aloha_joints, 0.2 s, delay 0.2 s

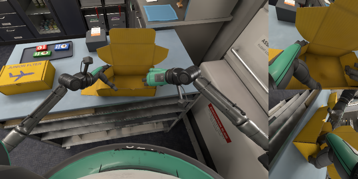R joints 19 34 -39 106 51 -51 -70, 462 -61 41, 58 1 -82, -8 100 -5, 21, tips 15 32 123, 23 69 125, 6 65 124, -10 41 61, -22 40 55. L joints -1 36 -19 109 45 -41 61, 457 121 55, 10 -79 -60, -94 -28 22, 96, tips 15 34 109, 21 -126 110, 4 -127 111, -12 -127 108, -30 -123 86. Torso joints 363. Base. Head 4 56. Camera 81 5 557, 54 4 -84, 7 -100 0
[-0.022, 0.629, -0.329, 1.906, 0.782, -0.716, 1.066, 1.00, 0.015, 0.034, 0.109, 0.021, -0.126, 0.110, 0.004, -0.127, 0.111, -0.012, -0.127, 0.108, -0.030, -0.123, 0.086, 0.324, 0.598, -0.688, 1.850, 0.885, -0.885, -1.225, 0.21, 0.015, 0.032, 0.123, 0.023, 0.069, 0.125, 0.006, 0.065, 0.124, -0.010, 0.041, 0.061, -0.022, 0.040, 0.055, 0.363, 0.000, 0.000, 0.000, 0.067, 0.977]

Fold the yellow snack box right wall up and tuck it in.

[-0.024, 0.628, -0.333, 1.900, 0.778, -0.705, 1.056, 1.00, 0.011, 0.030, 0.111, 0.022, -0.124, 0.112, 0.004, -0.126, 0.112, -0.013, -0.127, 0.108, -0.029, -0.122, 0.087, 0.299, 0.628, -0.656, 1.833, 1.016, -0.820, -1.303, 0.02, 0.017, 0.048, 0.119, 0.022, 0.056, 0.122, 0.005, 0.056, 0.121, -0.010, 0.042, 0.060, -0.021, 0.040, 0.055, 0.363, 0.000, 0.000, 0.000, 0.067, 0.977]
